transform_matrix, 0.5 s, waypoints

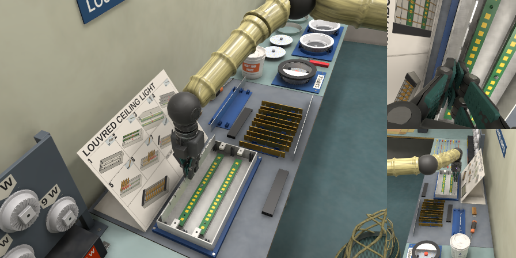R 799 154 80, 0 1 -100, -99 12 0, 1. Camera 515 742 812, 31 -69 -66, -94 -34 -8
matrix: -0.122 -0.992 0.004 0.799 -0.992 0.122 0.012 0.154 -0.012 -0.003 -1.000 0.080; gripper: 0.001

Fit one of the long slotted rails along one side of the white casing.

matrix: -0.122 -0.992 0.005 0.800 -0.992 0.122 0.000 0.154 -0.001 -0.005 -1.000 0.050; gripper: 0.000
